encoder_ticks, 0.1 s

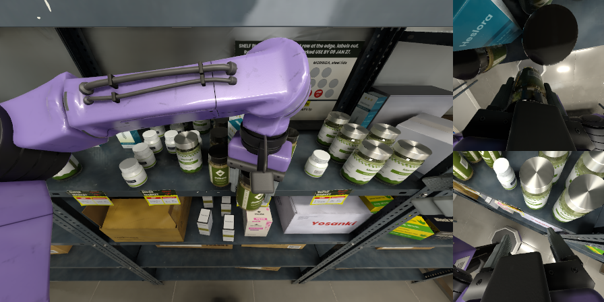R joints 148 106 91 124 -2 -146 57, 305 -394 1300, 44 30 -85, 57 -82 0, 76. L joints 132 11 92 94 -7 -121 107, 328 -52 1286, 1 2 -100, -36 -93 -2, 59. Torso joints 826. Base. Head 0 40. Camera 135 -1 1551, 77 0 -64, 0 -100 0
3728,3251,3082,3460,2020,382,2695,76,3553,2172,3100,3116,1971,672,3261,59,826,0,0,2048,2048,2503

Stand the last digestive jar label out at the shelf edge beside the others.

3728,3251,3082,3459,2020,383,2695,76,3521,2023,3127,2961,1932,658,3174,53,825,0,0,2048,2048,2503
